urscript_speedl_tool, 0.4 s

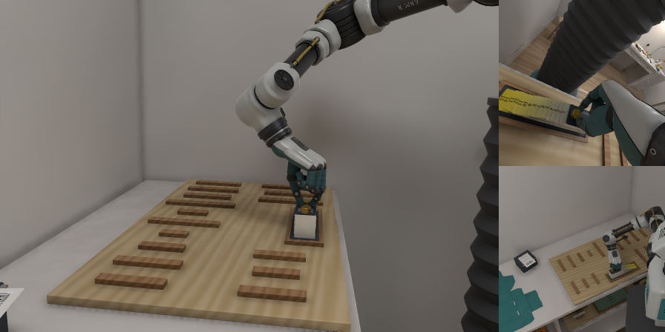R 123 255 916, 2 100 -1, 94 -2 -33, 0, tips 10 37 123, 17 59 125, 7 45 70, -10 40 63, -22 41 56. Base. Camera 341, 0 20 98, 100 -2 0

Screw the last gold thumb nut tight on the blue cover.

speedl(in_tool([0.001, -0.001, 0.000, 0.00, 0.00, 0.00]), a=5)
rq_move(223)
set_thumb([-0.016, -0.058, 0.016])
set_index([-0.005, 0.052, 0.015])
set_middle([0.000, 0.000, 0.000])
set_ring([0.000, 0.000, 0.000])
set_little([0.000, 0.000, 0.000])
set_base([0.000, 0.000, 0.000])
